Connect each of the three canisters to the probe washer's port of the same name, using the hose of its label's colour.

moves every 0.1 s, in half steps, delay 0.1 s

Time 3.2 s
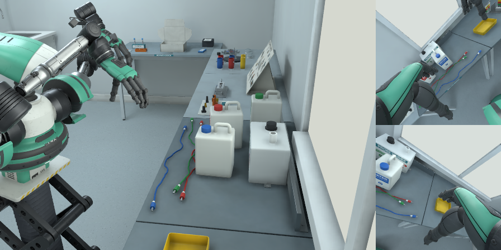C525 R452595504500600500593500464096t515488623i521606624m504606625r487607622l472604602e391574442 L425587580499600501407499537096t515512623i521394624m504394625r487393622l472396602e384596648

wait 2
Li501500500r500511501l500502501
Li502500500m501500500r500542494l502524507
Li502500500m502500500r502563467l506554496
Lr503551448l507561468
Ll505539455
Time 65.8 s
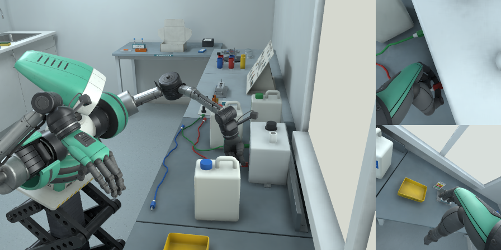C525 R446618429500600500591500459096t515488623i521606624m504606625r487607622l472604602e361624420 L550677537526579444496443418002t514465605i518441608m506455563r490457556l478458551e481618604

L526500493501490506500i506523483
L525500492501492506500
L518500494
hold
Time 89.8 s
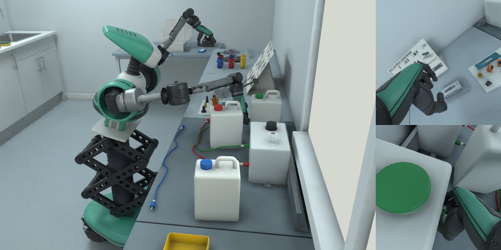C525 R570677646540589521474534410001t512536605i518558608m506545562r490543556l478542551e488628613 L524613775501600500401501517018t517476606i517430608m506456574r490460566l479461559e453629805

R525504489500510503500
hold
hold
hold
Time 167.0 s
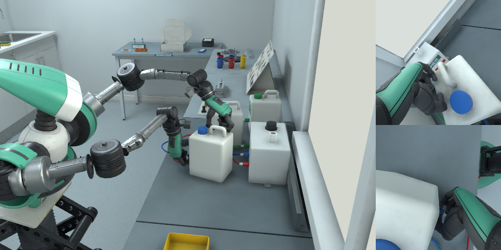C525 R500676560563564544458576450002t514535605i518559609m507546562r490544556l478542551e438633483 L526646553496600502412496547019t517476606i517428608m506457574r490460566l479461559e438608610

R530502483503508505500 Li500503502
hold
Li500504501
hold
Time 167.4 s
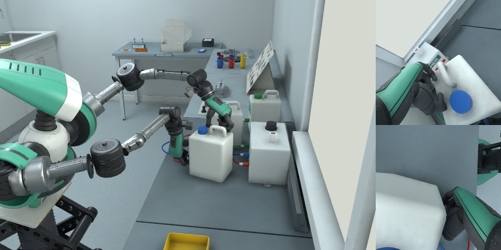C525 R501677559562565544455575452001t512536604i518559608m507546562r490544556l478542551e438634483 L526646553496600502412496547019t517476606i517428608m506457574r490460566l479461559e438608610

Li500505501
hold
L500528503
R528500482499502502500 Li500505502
R529502480499504502500 L500530503
R528504479500504500500t509521487i506476483 Li500506502
R528504476500504500500
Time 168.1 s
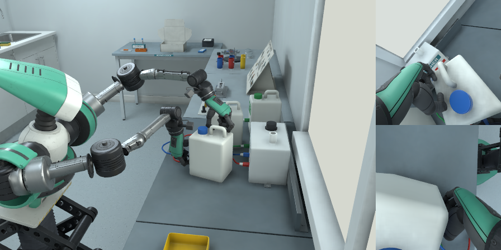C525 R502677559562565543454575453001t511537604i518559607m507546562r490544556l478542551e438634483 L526646553497600502412496547019t517476606i517429607m506457574r490460566l479461559e438608610

R522502479 L499530504
R523502478499502502500
R525500476 L499530504
R526500478500504500500
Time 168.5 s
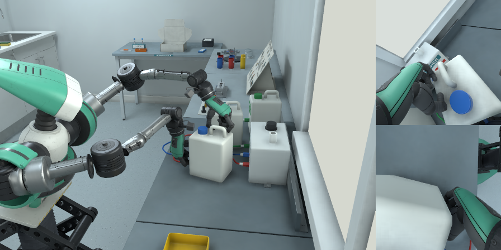C525 R502677558562566544453575453001t511536604i518559608m507546562r490544556l478542551e438634483 L526647553497600502412496547019t517476606i517429607m506457574r490460566l479461559e438608611

R527500480500504500500
R527502480
R525502479
hold
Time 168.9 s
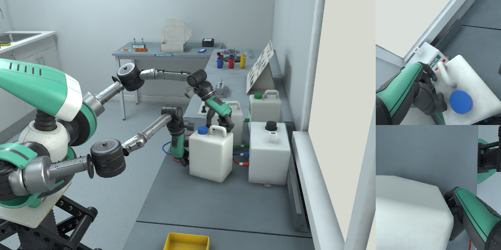C525 R502677558562566544452575454001t511536604i518559608m507546562r490544556l478542551e438634483 L526647553497600502412496547019t517476606i517429607m506457574r490460566l479461559e438608610

hold
R518502481495494491500 Li501506502
R510502485490486481500
R506502487488482480500
R502502488488484483500 Li500505502
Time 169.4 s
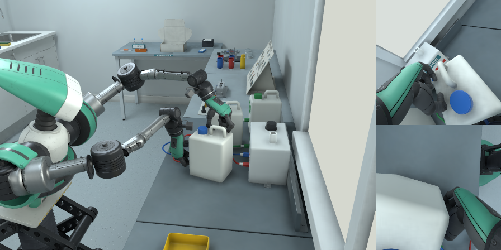C525 R501677558564562545462577448002t512536605i518559608m507546562r490544556l478542551e438633480 L526647553497600502412496547018t517476606i517430607m506457574r490460566l479461559e438608610

R502500491492488488500
R502500491495492491500t507523484 Li500504503
Li500503503
hold
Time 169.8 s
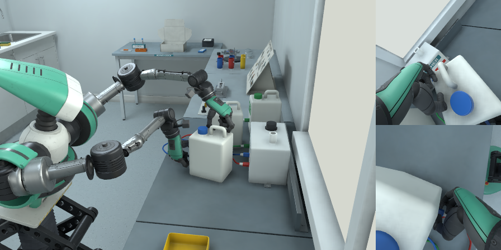C525 R501677558565559547472577442003t515534606i518558608m507546562r490544556l478542551e438632478 L527647553497600501412496547017t517476606i517432607m506457574r490460566l479461559e438608611

Li500502503
hold
R502500491 Li500501503
R501500493 Li499501504
R498500496
R495500496 Li499501504
Li499500504
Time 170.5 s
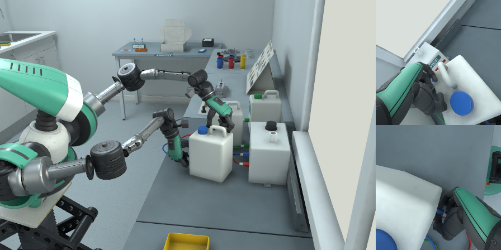C525 R501677558565559547472577442003t516534606i518558609m507546562r490544556l478542551e438632479 L527647553497600501412496547017t517476606i517432607m506457574r490460566l479461559e438608611

hold
Rt504523483i506477481 Li499499504
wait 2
Rt502513493i503487492 L496516505i499498504
R499498494t501500500i500499500 L495502506
Rt500499500i500501500 L494484513i499498504
Rt500498500i500502500 L495468519
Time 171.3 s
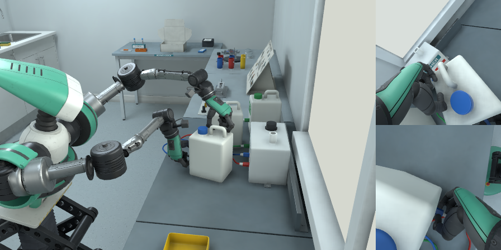C525 R500677558565559547472577442004t515533607i518559609m507546562r490544556l478542551e438632478 L526646553495600503412494547018t517476606i517429609m506457574r490460566l479461559e437607610

R500500497t500498499i500502499 L492452525i500500499
R495496496t501497499i500502499 L487448528i501501497
R484484492t501492499i499508499m500499504r500498503l500498503 L483452536
R469468490t501490499i499509499m500499506r500499503l500499503 L484458541
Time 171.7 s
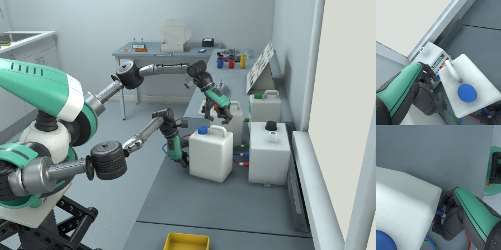C525 R500676557565559547472577442009t516530607i518562608m507546562r490544556l478542551e439631476 L524637559494600503412493547018t517476606i517430609m506457574r490460566l479461559e435605612

R460448492t501495500r500499505l500499503 L482464547i500500499
R453430497m499500506r500499503l501497504 L480466549
R451414506m499500505r500497504l501498504e487440497 L479470550
R453408513m500499505r500499504e478420508 L479474550
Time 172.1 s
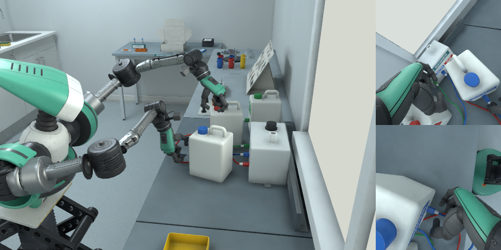C525 R491664556565559547473577442019t517523606i517570607m506544570r490542561l478539556e437623473 L520629569494600503412493547018t517476606i517430608m506457574r490460566l479461559e430604617

R461414519m500499503r500499503e473426517 L480480546
R468430520r500500502l500500502e473438520 L484486541
R478448518m500500501r500500502e476452519 L489492532
R484458513e483468514 L492492522
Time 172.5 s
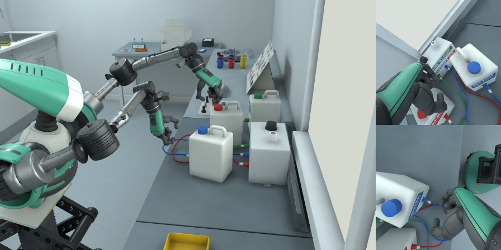C525 R484648560565559547472576442018t517523606i517570607m506543574r490540565l478539558e432609477 L517625578494600503412493547018t517476606i517430608m506457574r490460566l479461559e427604621

R491480508e492488509 L494498511
hold
hold
hold
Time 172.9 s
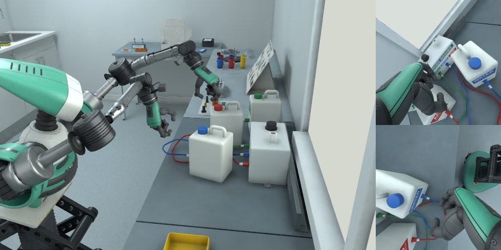C525 R482644561565559547472576442019t517523606i517570607m506544574r490540566l478539559e431608478 L516624580494600503412493547018t517476606i517430608m506457574r490460566l479461559e426605622

R498500499
hold
hold
hold
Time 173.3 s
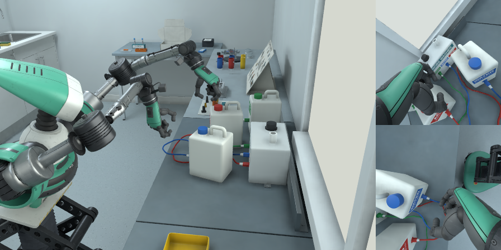C525 R482644561565559547472576442019t517523606i517570607m506544574r490540566l478539559e431608478 L516624580494600504412493547018t517476606i517430608m506457574r490460566l479461559e426605622

hold
hold
hold
hold
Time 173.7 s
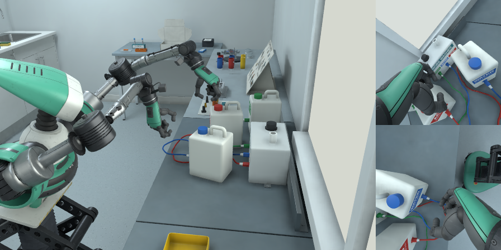C525 R482644561565559547472576442019t517523606i517570607m506544574r490540566l478539559e431608478 L516624580494600504412493547018t517476606i517430608m506457574r490460566l479461559e426605622

R500500500
hold
hold
hold
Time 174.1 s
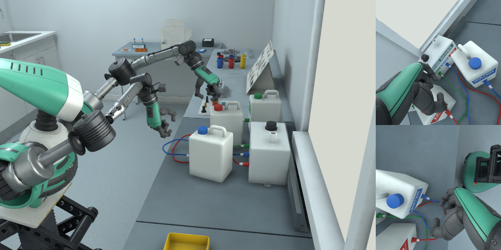C525 R482644561565559547472576442019t517523606i517570607m506544574r490540566l478539559e431608478 L516624580494600504412493547018t517476606i517430608m506457574r490460566l479461559e426605622

done
